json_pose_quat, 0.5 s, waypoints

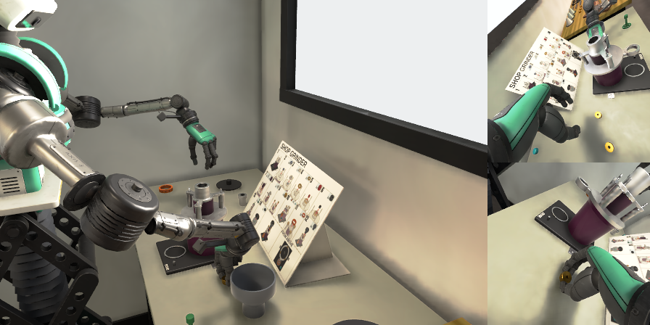R 427 -175 16, 0 0 -100, 1 100 0, 18, tips 15 28 124, 23 61 125, 6 62 125, -10 40 61, -21 39 55. L 483 210 201, 0 -1 -100, -50 87 -1, 47, tips 15 -15 124, 24 -78 125, 6 -78 125, -10 -40 66, -21 -39 60. Base. Camera 172 -972 651, 34 87 -35, 93 -37 -2
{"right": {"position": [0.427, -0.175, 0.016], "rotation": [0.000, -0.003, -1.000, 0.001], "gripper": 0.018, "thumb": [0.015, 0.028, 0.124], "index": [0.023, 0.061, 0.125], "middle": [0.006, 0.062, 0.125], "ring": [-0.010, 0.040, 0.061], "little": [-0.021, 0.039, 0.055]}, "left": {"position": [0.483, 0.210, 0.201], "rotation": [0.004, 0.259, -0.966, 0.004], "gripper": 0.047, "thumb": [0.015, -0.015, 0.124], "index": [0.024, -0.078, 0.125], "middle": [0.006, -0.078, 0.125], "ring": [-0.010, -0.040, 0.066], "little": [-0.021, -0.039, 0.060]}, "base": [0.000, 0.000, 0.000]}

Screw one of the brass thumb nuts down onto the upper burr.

{"right": {"position": [0.432, -0.157, 0.065], "rotation": [0.001, 0.032, -0.999, 0.001], "gripper": 0.004, "thumb": [0.016, 0.037, 0.122], "index": [0.023, 0.056, 0.123], "middle": [0.006, 0.059, 0.124], "ring": [-0.010, 0.041, 0.057], "little": [-0.021, 0.040, 0.052]}, "left": {"gripper": 0.048, "index": [0.024, -0.077, 0.125]}}
